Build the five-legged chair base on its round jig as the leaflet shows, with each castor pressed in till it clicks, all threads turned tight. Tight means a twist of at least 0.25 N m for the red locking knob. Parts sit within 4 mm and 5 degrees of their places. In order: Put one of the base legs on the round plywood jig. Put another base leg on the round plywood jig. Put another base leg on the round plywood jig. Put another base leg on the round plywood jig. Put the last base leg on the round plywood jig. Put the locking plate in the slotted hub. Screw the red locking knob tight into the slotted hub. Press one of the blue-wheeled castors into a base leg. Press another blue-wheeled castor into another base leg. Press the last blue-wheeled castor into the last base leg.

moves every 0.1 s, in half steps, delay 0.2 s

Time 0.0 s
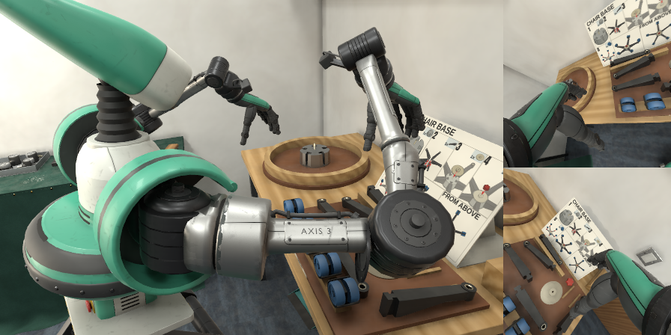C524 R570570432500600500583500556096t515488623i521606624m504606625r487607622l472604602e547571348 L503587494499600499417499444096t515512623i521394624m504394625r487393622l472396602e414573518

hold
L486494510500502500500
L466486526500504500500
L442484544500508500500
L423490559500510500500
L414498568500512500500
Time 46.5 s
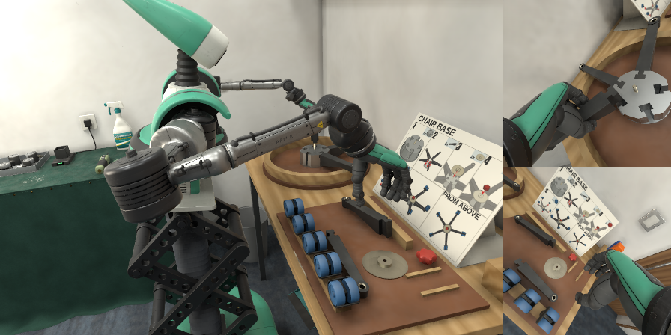C524 R559592411500600500591500542049t515515624i521579625m504579625r487580622l472581609e458558375 L561631622500600500403500523025t515474624i520434626m504436625r487438622l472439609e454575629

L498522499t498476492
L500522500
L500528500
L499534498e506502500
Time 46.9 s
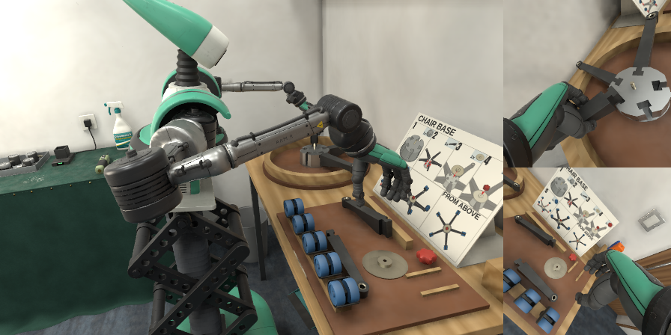C524 R559592411500600500591500542049t515515624i521579625m504579625r487580622l472581609e458558375 L560634622498600500403498524025t514475624i520434626m504436625r487438622l472439609e455575629

L499540498
L501540502500500500500
L500536500
L498526501
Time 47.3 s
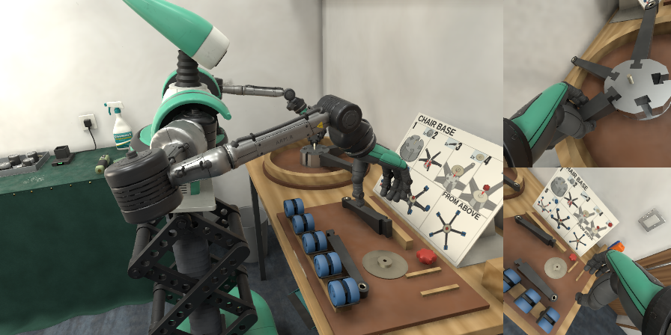C524 R559592411500600500591500542049t515515624i521579625m504579625r487580622l472581609e459559375 L560642621498600500403499524025t514475624i520435626m504436625r487438622l472439609e456576629

L500512500
hold
hold
hold
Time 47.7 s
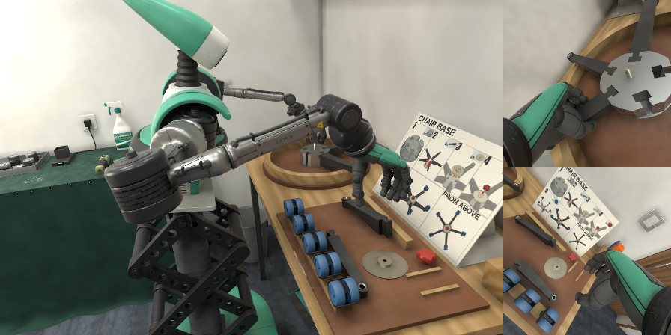C524 R559592410500600500591500542049t515515624i521579625m504579625r487580622l472581609e459559375 L560647621498600500403499524025t514475624i520435626m504436625r487438622l472439609e457578628

Lt499487497i500507498m500503499r500502499
L500498500t500499500i500500501m500500501r500500501
Lt500501500i500499500m500499500r500499500l500499500
Lt500501500i500499500m500498500r500498500l500498500
Lt500501499i500498499m500498499r500498499l500497500
Lt500502500i500497500m500497500r500497500l500496500
Lt500507500i500492500m500492500r500489500l500488500
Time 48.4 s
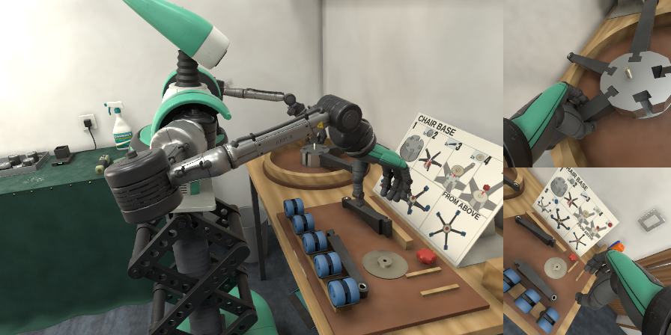C524 R559592411500600500591500542049t515515624i521579625m504579625r487580622l472581609e459559375 L560647621498600500403498524029t514477625i520433626m504434626r487436622l472437609e457578628

Lt500509500i500490500m500489500r501488500l499484500
Lt500506500r500489500l500487500
Li501496500
Lt501500500
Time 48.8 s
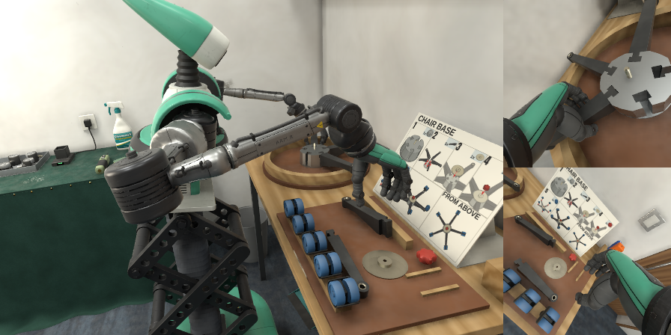C524 R559592411500600500591500542049t515515624i521579625m504579625r487580622l472581609e459559375 L560647621498600500403498524046t514484624i520423626m503424625r488424622l471423610e457578628

L499488498t501500500m501499500l501499500
L499468498
L500446500
L500430500
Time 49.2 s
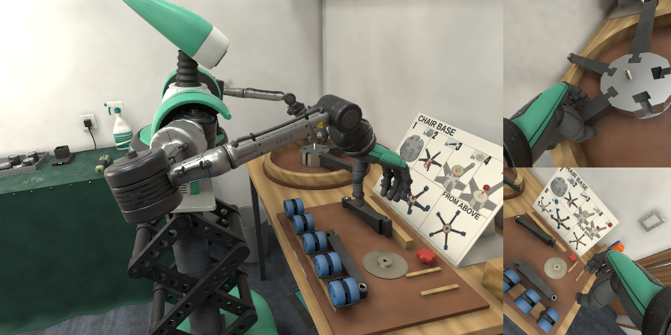C524 R559592411500600500591500542049t515515624i521579625m504579625r487580622l472581609e459559375 L560645621498600500403498524050t515486624i521421626m504421625r487421622l472419610e457578628

L498428501
L498440501
L500458500
hold
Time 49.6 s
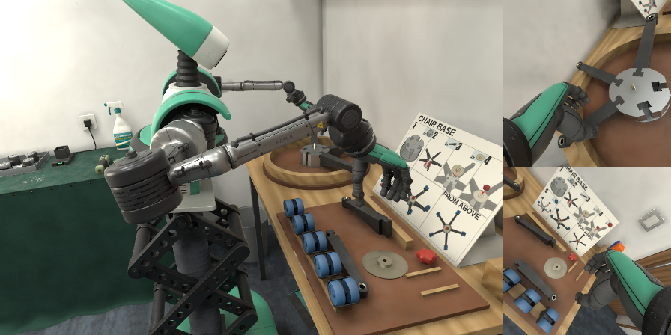C524 R559592411500600500591500542049t515515624i521579625m504579625r487580622l472581609e459559375 L560631621499600500403499524050t515486624i521421626m504421625r487421622l473418610e455575629

hold
L500500500
hold
B499499500
B497494500
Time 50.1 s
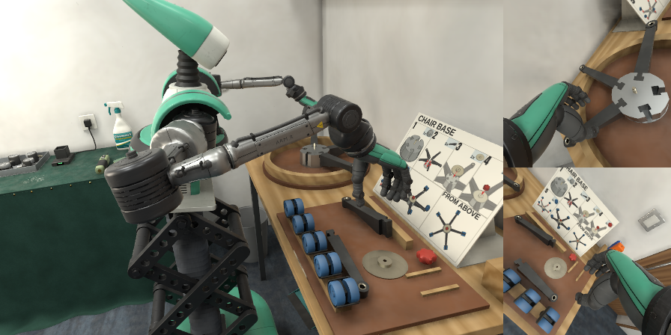C524 R559592411500600500591500542049t515515624i521579625m504579625r487580622l472581609e459559375 L560628621498600500403498524050t515486624i521421626m504421625r487421622l473418610e455574629

B493486500
L499496496500500500500 B489478501
L498494492 B486471501
B483465501
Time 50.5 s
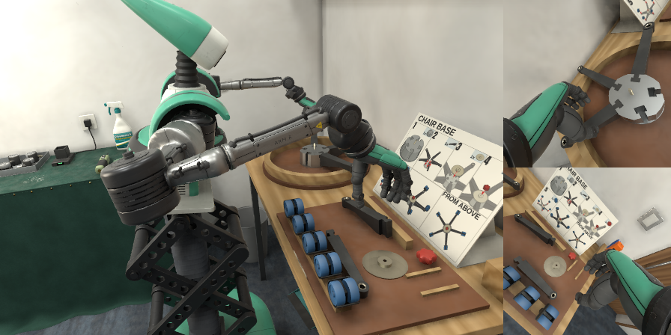C524 R558592407500600500591500542049t515515624i521579625m504579625r487580622l472581609e458559372 L559628618498600499403498524050t515486624i521421626m504421625r487421622l473418610e454574626

B480461501
B479457502
B478455502
B477454502
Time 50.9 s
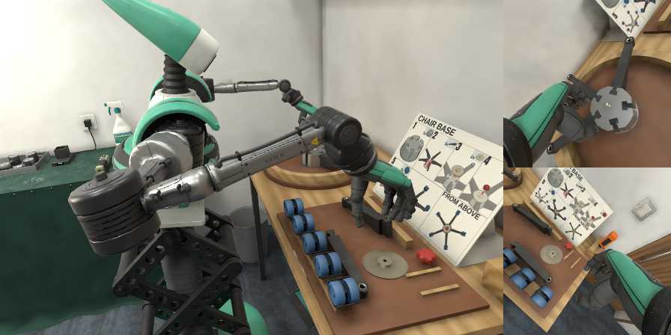C524 R554592391500600500591500542049t515515624i521579625m504579625r487580622l472581609e454559357 L554628602498600500403498524050t515486624i521421626m504421625r487421622l473418610e449574611

B477455502
B479456502
B480460501
B482465501
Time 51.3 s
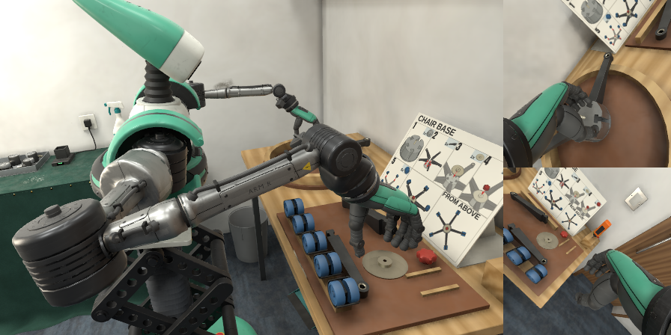C524 R548592371500600500590500543049t515515624i521579625m504579625r487580622l472581609e448559337 L547627582498600500403498523050t515486624i521421626m504421625r487421622l473418610e442574591

B486471501
B489478501
B493486500
B497493500
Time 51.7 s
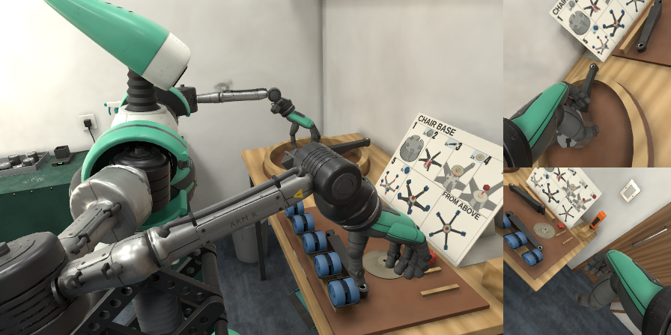C524 R544592356501600500590499543049t515515624i521579625m504579625r487580622l472581609e444559321 L542627567498600500403498523050t515486624i521421626m504421625r487421622l473418610e437574575

hold
hold
hold
hold
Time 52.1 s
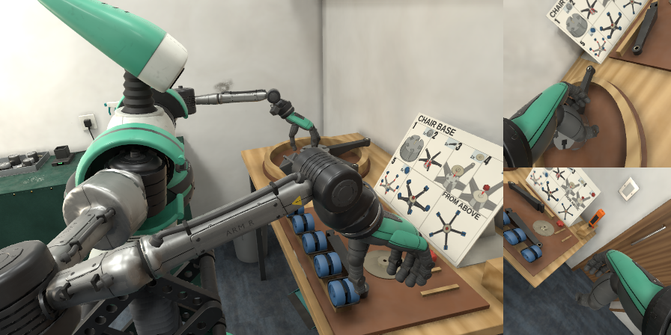C524 R543592354500600500590500543049t515515624i521579625m504579625r487580622l472581609e443559317 L542628564498600500403498523050t515486624i521421626m504421625r487421622l473418610e436574571

hold
hold
hold
L511500474500496500500
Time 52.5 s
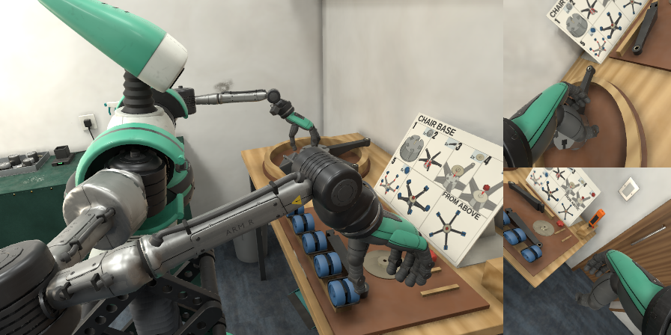C524 R543592353500600500590500543049t515515624i521579625m504579625r487580622l472581609e443559317 L542627564498600500403498523050t515486624i521421626m504421625r487421622l473418610e436574571

L523500441498490499500
L534498415498486499500
L539498405497484497500
L542500401497484497500
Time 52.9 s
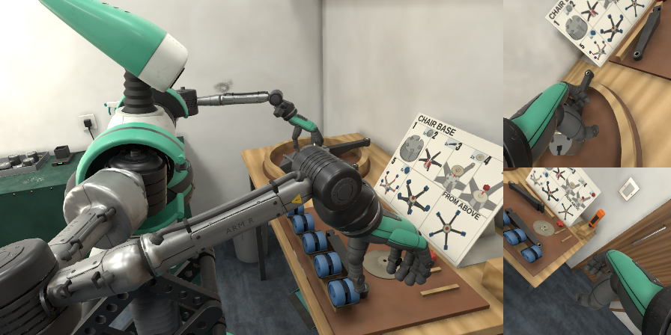C524 R543592354500600500590500543049t515515624i521579625m504579625r487580622l472581609e443559317 L545628557499600499402499518050t515486624i521421626m504421625r487421622l473418610e437575571

L542500399496484499500
L542500399496482499500
L542500401497482497500e564522476
L540500401497484497500
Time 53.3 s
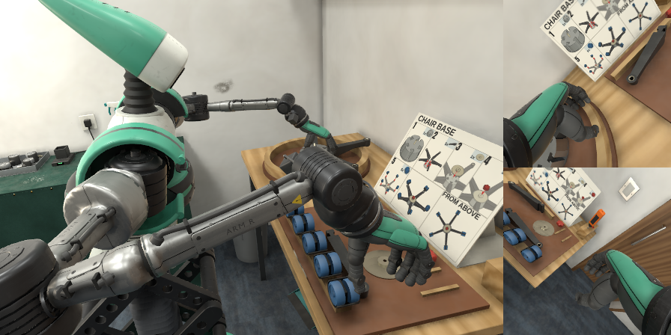C524 R543592354500600500590500543049t515515624i521579625m504579625r487580622l472581609e443559317 L553628536500600496400500506050t515486624i521421626m504421625r487421622l473418610e447580568

L540498401496484499500
L540500399496482499500
L542500399495482497500
L542500401495484497500
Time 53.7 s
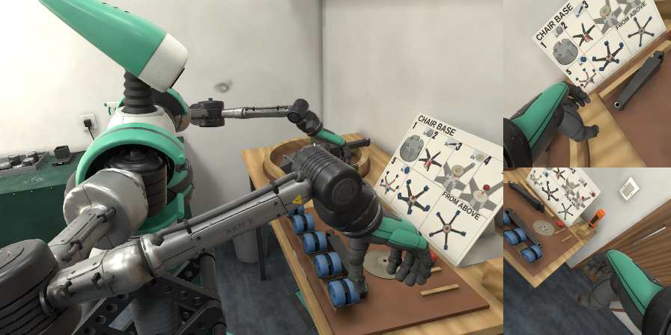C524 R543592354500600500590500543049t515515624i521579625m504579625r487580622l472581609e443559317 L562628515502600493400501494050t515486624i521421626m504421625r487421622l473418610e461585561

L540498401498484499500e572512438
L540498401498484499500e570506432
L540502401496484499500e566506425
L538508408496484499500
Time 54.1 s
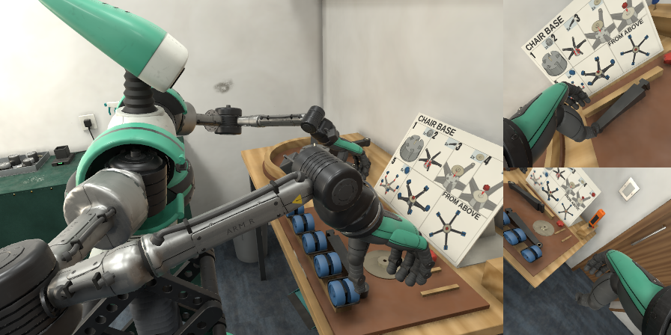C524 R543592354500600500590500543049t515515624i521579625m504579625r487580622l472581609e443559317 L570628493504600491402502481050t515486624i521421626m504421625r487421622l473418610e477589549

L533516418498486499500
L521524444498490499500
L510528470
L504522491
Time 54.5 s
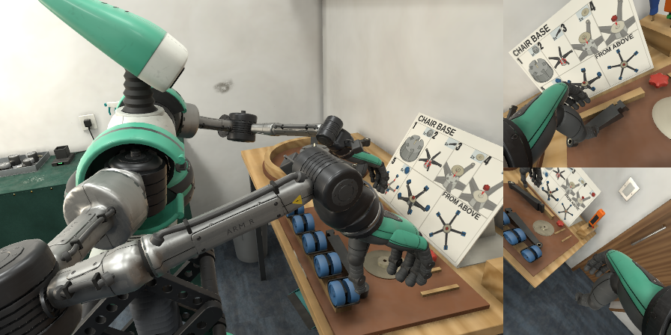C524 R543592354500600500590500543049t515515624i521579625m504579625r487580622l472581609e443559317 L578630475505599489404501471050t515486624i521421626m504421625r487421622l473418610e489591533

L501512498
L501506502
hold
hold
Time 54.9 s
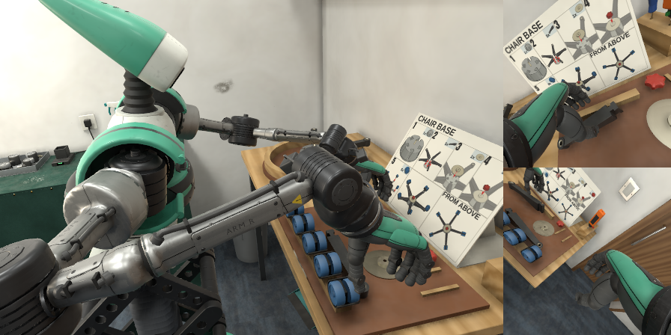C524 R543592354500600500590500543049t515515624i521579625m504579625r487580622l472581609e443559317 L579634472505599488405501470050t515486624i521421626m504421625r487421622l473418610e490593529

hold
L502524499t500497500i500504500m500503500r500503500l500501500
L503548497499500502500t500495500i500506500m500505500r500506500l500503500
L503558495t500495500i500506500m500505500
L504550493t500495500i500507500m500505500r500506500l500503500
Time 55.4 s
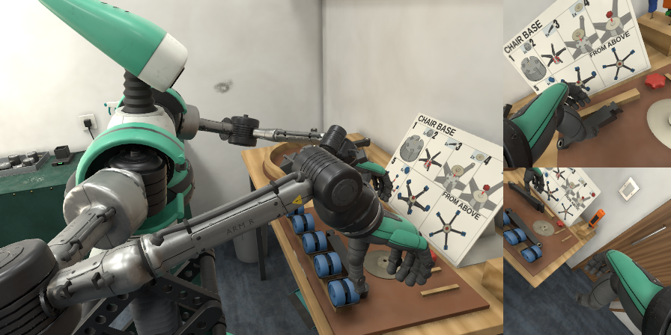C524 R543592354500600500590500543049t515515624i521579625m504579625r487580622l472581609e443559317 L579636472505599488405502470049t515485624i521422626m504422625r487421622l473419610e490594529

L501530496t500496500i500507500m500505500r500506500l500503500e501506496
L499510498t500496500i500507500m500505500r500506500l500503500
Lt500496500i500502500m500505500r500506500l500503500
Lt500496500m500505500r500506500l500503500
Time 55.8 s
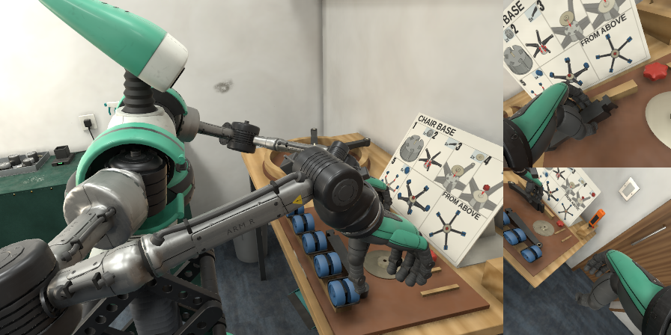C524 R543592354500600500590500543049t515515624i521579625m504579625r487580622l472581609e443559317 L579646471504599488405500470034t515479624i521431626m504429625r487429622l473423610e489597527

Lt500501500m499505500r500506499l500503500
Lm499505500r500506499l500504500
Lt501490498i500507498m500501499r501502499l500508500
Lt501478495i499511497m501502499r501501500l500510500
